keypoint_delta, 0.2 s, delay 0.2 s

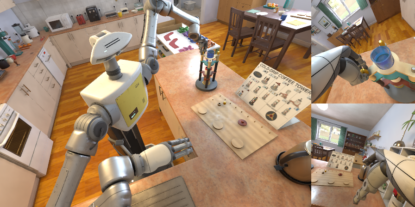R -1 511 259, 44 77 46, 85 -52 5, 104, tips 9 -10 133, 25 112 135, 7 113 135, -11 113 131. L 318 606 1151, 3 100 3, -73 4 -68, 11, tips 16 -37 134, 26 -64 135, 7 -64 135, -11 -46 60. Base. Camera 927, -9 71 70, 99 13 0

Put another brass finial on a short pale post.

R500500500500500500500500500t500500500i500500500r500500500 L500503500509500508493501493t498497499i500501499m500502499r500501503 B500500500
